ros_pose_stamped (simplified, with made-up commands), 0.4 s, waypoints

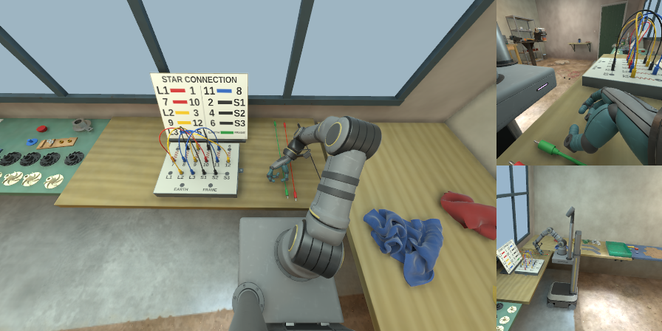R 327 32 36, -72 -3 -69, -4 100 0, 14, tips 14 21 90, 14 58 92, 5 37 63. Base. Head 0 57. Camera 10 158 664, 54 0 -84, 0 -100 0
pose: {position: {x: 0.3270, y: 0.0323, z: 0.0359}, orientation: {x: 0.017, y: -0.920, z: 0.007, w: 0.392}}
gripper: {position: 0.0138}
thumb: {thumb_x: 0.0141, thumb_y: 0.0210, thumb_z: 0.0902}
index: {index_x: 0.0142, index_y: 0.0579, index_z: 0.0919}
middle: {middle_x: 0.0050, middle_y: 0.0369, middle_z: 0.0627}
base: {forward: 0.0000, left: 0.0000, turn_left: 0.000}
head: {pan: -0.002, tilt: 0.999}

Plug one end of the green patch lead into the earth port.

pose: {position: {x: 0.3190, y: 0.0127, z: 0.0302}, orientation: {x: 0.017, y: -0.921, z: 0.008, w: 0.388}}
gripper: {position: 0.0168}
thumb: {thumb_x: 0.0141, thumb_y: 0.0190, thumb_z: 0.0902}
index: {index_x: 0.0142, index_y: 0.0599, index_z: 0.0909}
middle: {middle_x: 0.0050, middle_y: 0.0369, middle_z: 0.0626}
base: {forward: 0.0000, left: -0.0001, turn_left: 0.000}
head: {pan: -0.003, tilt: 0.999}
